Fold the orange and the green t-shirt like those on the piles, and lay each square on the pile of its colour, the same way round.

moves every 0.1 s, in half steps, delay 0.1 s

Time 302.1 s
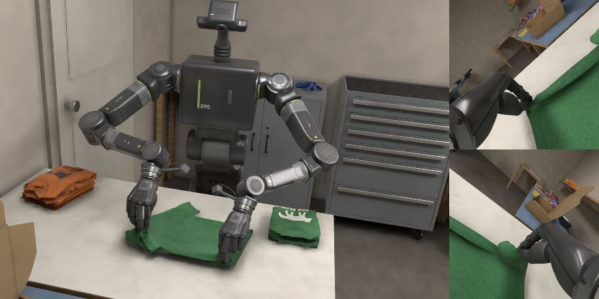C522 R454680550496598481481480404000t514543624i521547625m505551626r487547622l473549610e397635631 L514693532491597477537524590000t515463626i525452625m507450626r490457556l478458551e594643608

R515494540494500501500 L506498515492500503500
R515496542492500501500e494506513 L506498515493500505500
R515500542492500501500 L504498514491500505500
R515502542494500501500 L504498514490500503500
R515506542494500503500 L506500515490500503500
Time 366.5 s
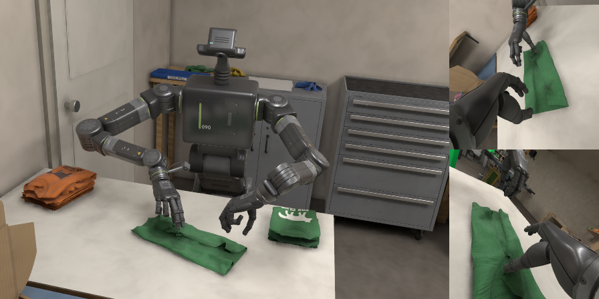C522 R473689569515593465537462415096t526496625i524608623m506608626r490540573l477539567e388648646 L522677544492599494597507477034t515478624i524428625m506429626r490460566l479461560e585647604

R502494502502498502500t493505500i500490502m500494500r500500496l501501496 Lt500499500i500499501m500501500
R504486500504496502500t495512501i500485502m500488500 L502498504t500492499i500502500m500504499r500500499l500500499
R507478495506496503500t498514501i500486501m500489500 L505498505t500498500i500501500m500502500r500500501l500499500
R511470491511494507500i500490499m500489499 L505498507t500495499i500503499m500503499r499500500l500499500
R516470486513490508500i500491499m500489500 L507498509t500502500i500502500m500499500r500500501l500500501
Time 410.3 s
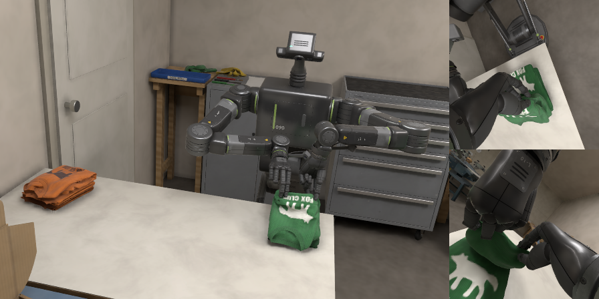C522 R562671596493579440497439421002t513533624i525548625m508552628r490543556l478542551e487644643 L589671593493580440513441420000t517458624i524442625m501448624r490457556l478458551e668618608

R502518528494500501500 L502518528494500499500
R503518530494500501500 L505518530494500499500
R503518530492500500500 L503518530494500501500
R503518530492500500500 L503518530494500501500
R502518528492500502500 L505518530492500502500
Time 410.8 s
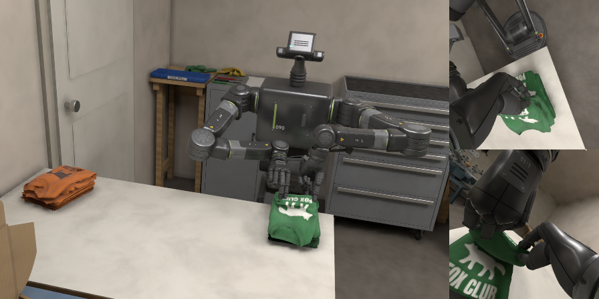C522 R563677604492575435497434425002t513533624i525548625m508552628r490543556l478542551e489650644 L590677601492576436513437424000t517458624i524442625m501448624r490457556l478458551e669620609

R502518528494500501500 L505516530492500500500
R503516530494500501500 L502516528494500499500
R503516530494500501500e506538517 L502516528494500501500
R502516526494500501500e505544521 L502514528494500501500
R502514524494500499500e503538520 L504512526494500501500
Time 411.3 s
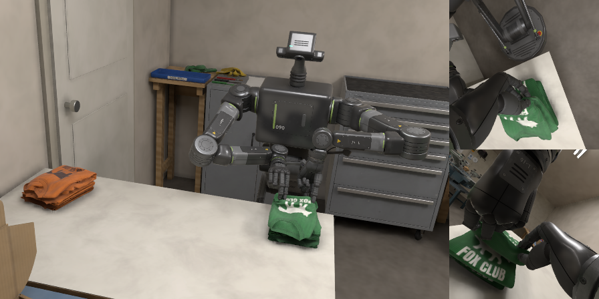C522 R564682611492571431498430428002t513533624i525548625m508552628r490543556l478542551e492657646 L592682608491572431514432428000t517458624i524442625m501448624r490457556l478458551e670623609

R502508518494500499500e502526516 L502508518
R501506514e501522514 L501506512498500500500
Re500514508 L500502508
hold
hold
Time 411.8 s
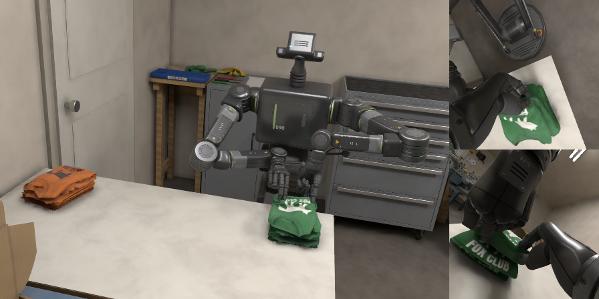C522 R565684614492569428498428431002t513533624i525548625m508552628r490543556l478542551e492664650 L592684611491570429514431429000t517457624i524442625m501448624r490457556l478458551e669625609

hold
hold
hold
R497498503
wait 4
R497494497 L499494494
R497488488502500500500e492502508 L497486486502500500500e500484500
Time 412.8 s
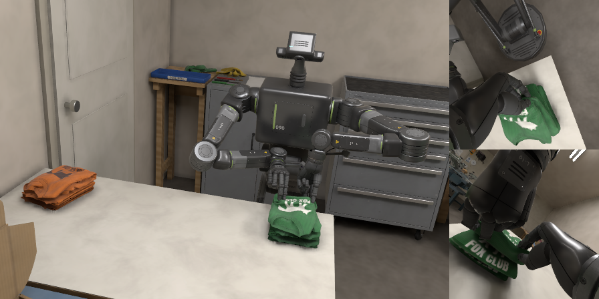C522 R565684614492569428498428431002t513533624i525548625m508552628r490543556l478542551e492664650 L592684611491570429514431429000t517457624i524442625m501448624r490457556l478458551e669625609

R497480478506500501500e487508515 L497480478504498499500
R496476472508500500500e487510515 L496476472506498499500
R495472468508500498500e488506511 L495472468508500498500
R494470466508500498500e490494502 L494468464510500498500
R494468464508500500500e492482492 L494466464508500498500
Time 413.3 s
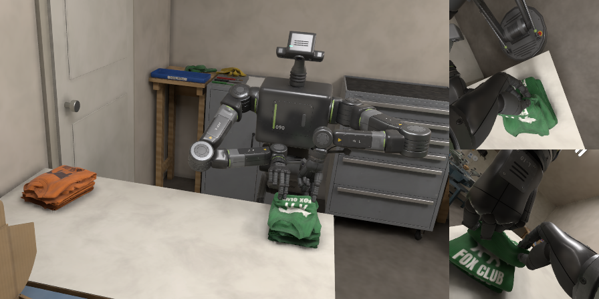C522 R564679608492573432497432427002t513533624i525548625m508552628r490543556l478542551e490665652 L591679605492573432514434426000t517457624i524442625m501448624r490457556l478458551e670621609

R494468464508500500500 L494468464508500498500
R494466464508498498500 L496468464508500498500
R494466466508498498500 L496466466508500498500
R495466468508500498500 L494466466508498498500
R495468468508500500500 L494466466506498501500
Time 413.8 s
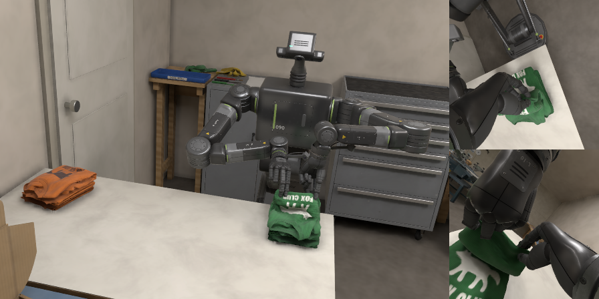C522 R563672598493578438497438422002t513533624i525548625m508552628r490543556l478542551e488660650 L590672595493579439513440421000t517457624i524442625m501448624r490457556l478458551e668617609

R494466466506498501500e494470485 L494468466506498501500
R495466468506498499500e494468485 L495466468506498499500
R495466468506500499500 L495466468506500499500
R495464468506500499500 L495464468506500499500
R495464468508498498500 L495464470508498498500
